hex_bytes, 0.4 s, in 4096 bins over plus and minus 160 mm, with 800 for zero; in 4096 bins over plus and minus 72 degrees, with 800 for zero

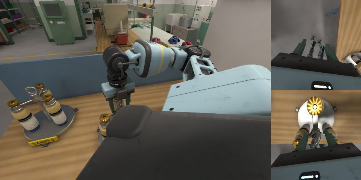R -63 363 354, -1 100 0, 89 1 46, 56. L -389 266 -189, 0 100 -1, 11 1 99, 64. Base. Head -66 38. Camera 582, 0 61 79, 100 0 0

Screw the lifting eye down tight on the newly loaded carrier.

8027FD8038037F033D7C88008008008008008006BE800800800800800
